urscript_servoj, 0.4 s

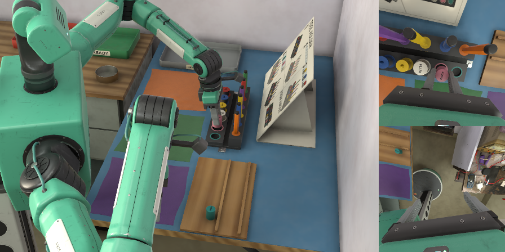R joints 116 77 -69 138 -45 115 -107, 277 -325 334, -8 0 -100, -1 -100 0, 110. L joints 100 57 -112 114 83 -67 37, 557 279 62, 16 -7 -98, -35 -94 1, 31. Torso joints 558. Base. Camera 209 -1170 1158, 14 78 -60, 99 -17 0
servoj([2.0180, 1.3396, -1.2117, 2.4041, -0.7882, 2.0101, -1.8617]) # right
rq_move(0) # right
servoj([1.7419, 1.0007, -1.9471, 1.9832, 1.4565, -1.1729, 0.6410]) # left
rq_move(183) # left
set_torso([0.558])
set_base([0.000, 0.000, 0.0000])

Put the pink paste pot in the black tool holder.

servoj([1.7339, 0.9996, -1.9488, 1.9770, 1.4490, -1.1664, 0.6382]) # left
rq_move(189) # left
